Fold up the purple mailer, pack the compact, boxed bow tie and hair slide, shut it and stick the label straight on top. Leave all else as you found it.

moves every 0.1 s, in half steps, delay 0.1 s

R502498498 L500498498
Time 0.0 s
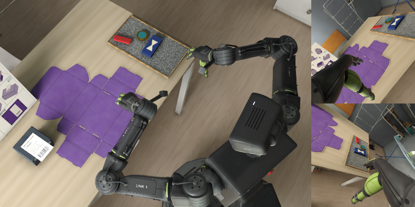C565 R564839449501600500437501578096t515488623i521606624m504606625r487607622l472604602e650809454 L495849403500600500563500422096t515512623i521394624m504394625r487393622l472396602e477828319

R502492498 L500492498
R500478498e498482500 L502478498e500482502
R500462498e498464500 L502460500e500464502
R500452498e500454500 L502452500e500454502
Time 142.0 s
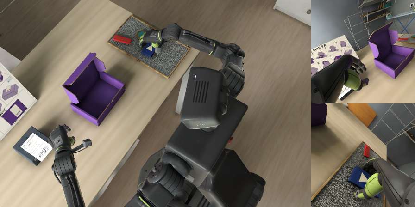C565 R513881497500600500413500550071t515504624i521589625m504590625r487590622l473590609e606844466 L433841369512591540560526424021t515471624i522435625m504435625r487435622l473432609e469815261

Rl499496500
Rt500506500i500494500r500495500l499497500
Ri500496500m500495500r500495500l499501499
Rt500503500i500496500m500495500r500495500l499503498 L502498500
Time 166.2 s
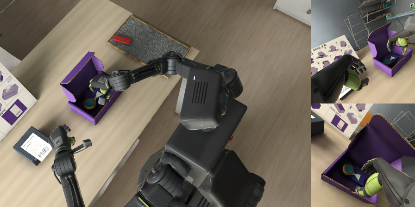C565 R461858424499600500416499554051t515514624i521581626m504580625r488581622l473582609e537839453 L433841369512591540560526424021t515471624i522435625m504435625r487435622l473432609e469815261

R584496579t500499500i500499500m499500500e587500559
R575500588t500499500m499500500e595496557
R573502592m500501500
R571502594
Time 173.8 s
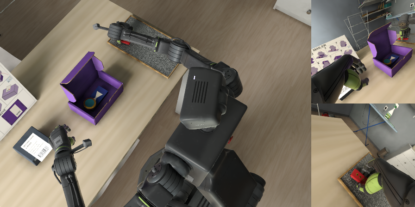C565 R476878512500600500526500597027t516525625i521567625m504566625r487564622l473564609e544832464 L433841369512591540560525424021t515471624i522435625m504435625r487435622l473432609e469815261

R518448465500472500500
R520468457500464500500
R521482453500462500500
R521490451500462500500
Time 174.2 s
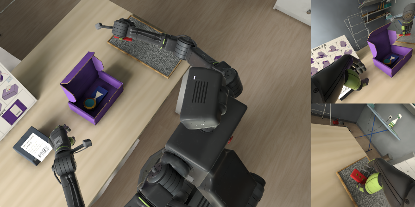C565 R479866505500600500509500600027t516525625i521567625m504566625r487564622l473564609e552833468 L433841369512591540560526424021t515471624i522435625m504435625r487435622l473432609e469815261

R521490451500462500500t498518495i499491498r501496499e547506517
R519490451500462498500
R519490451500462498500
R521490449498462500500
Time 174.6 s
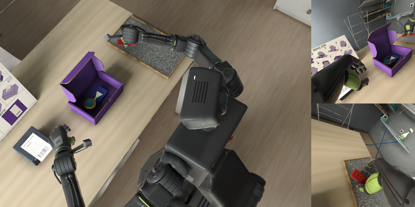C565 R483864495500600501481499598027t516525624i521567625m504566625r488564622l473564609e563835472 L433841369512591540560526424021t515471624i522435625m504435625r487435622l473432609e469815261

R521488451498462500500
R521490451500462500500
R521490451500462500500
R519490451500462500500
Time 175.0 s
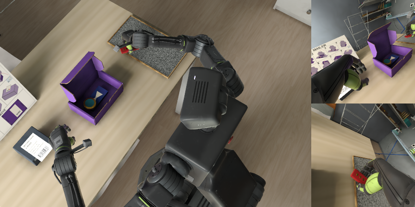C565 R487862484500600501454500589027t515525624i520567625m504566625r488564622l473564609e572836473 L433841369512591540560526424021t515471624i522435625m504435625r487435622l473432609e469815261

R519490451500462500500
R519490449498462500500
R517488447498462500500
R506490436500464500500
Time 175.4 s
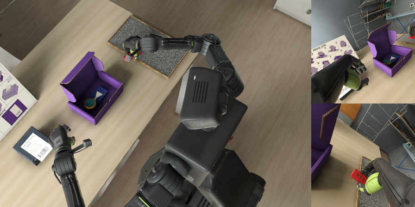C565 R491861473500600500431500572027t515525624i520567625m504566625r488564622l473564609e579835475 L433841369512591540560526424021t515471624i522435625m504435625r487435622l473432609e469815261

R490492423500468500500e482502497
R465494414500480500500e445510487
R445496411e411518473
R435498408498500500500
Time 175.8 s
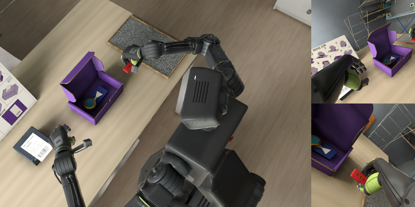C565 R488859458500600500417500555027t515525624i520567625m504566625r488564622l473564609e575836474 L433841369512591540560526424021t515471624i522435625m504435625r487435622l473432609e469815261

R433500412498500500500
R424500426
R413502441
R400506460
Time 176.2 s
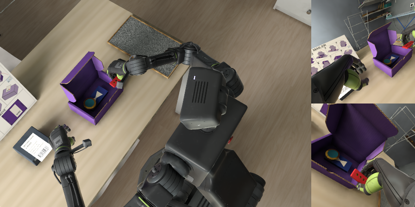C565 R473859439500600500416500555027t515525624i520567625m504566625r488564622l473564609e554840465 L433841369512591540560526424021t515471624i522435625m504435625r487435622l473432609e469815261

R401508478
R438504493
hold
R502498504
